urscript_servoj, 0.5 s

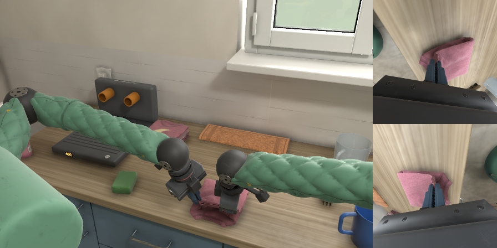R joints 127 49 -123 132 -94 61 162, 634 -158 54, 33 12 -93, -93 -14 -35, 4. L joints 106 30 -98 124 -100 73 161, 634 -52 53, 33 -18 -93, 84 -40 37, 4. Torso joints 512. Camera -114 -372 744, 80 37 -47, 41 -91 -2
servoj([2.2229, 0.8553, -2.1464, 2.2997, -1.6321, 1.0676, 2.8243]) # right
rq_move(247) # right
servoj([1.8516, 0.5266, -1.7150, 2.1674, -1.7373, 1.2804, 2.8068]) # left
rq_move(247) # left
set_torso([0.512])

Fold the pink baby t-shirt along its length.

servoj([2.2022, 0.8551, -2.1602, 2.3168, -1.6831, 1.0560, 2.8568]) # right
rq_move(255) # right
servoj([1.8345, 0.5259, -1.7311, 2.1804, -1.7720, 1.2715, 2.8275]) # left
rq_move(255) # left
